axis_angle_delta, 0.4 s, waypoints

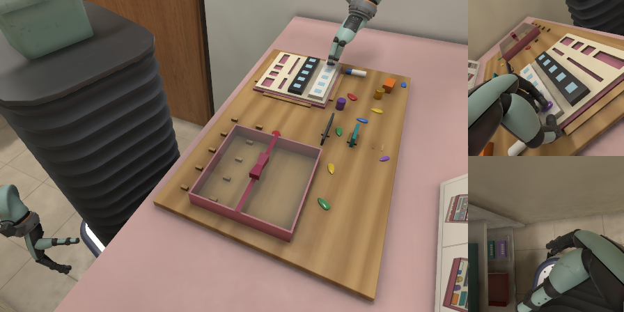R 135 -236 551, 67 57 -47, -5 -60 -80, 81, tips 13 -10 103, 18 89 104, 3 90 105. L 362 516 845, -19 -2 -98, -25 97 3, 9, tips 15 -25 91, 14 -56 93, 6 -36 62. Base. Camera 661 -176 1255, -47 48 -74, 74 68 -2

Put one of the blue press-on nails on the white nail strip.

right position: 0.0 -0.1 0.0; rotation: 0.04 -0.39 0.92 0.8; thumb: 0.0 0.0 0.0; index: 0.0 0.0 0.0; middle: 0.0 0.0 0.0
left position: 0.0 0.0 2.0; rotation: 0.42 0.91 -0.02 0.8; gripper: 0.9; thumb: 0.0 0.0 0.0; index: 0.0 0.1 -0.1; middle: 0.0 0.0 0.0
base: 0.0 0.0 0.0
